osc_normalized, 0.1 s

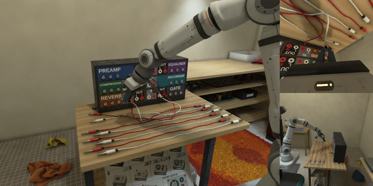R 560 335 121, 42 34 -84, -63 77 0, 12. Base. Camera -156 487 422, 90 -27 -35, -29 -96 -1

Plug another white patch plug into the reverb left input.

[0.091, -0.039, -0.066, 0.003, 0.003, -0.164, 1.00, 0.000, 0.000, 0.000]
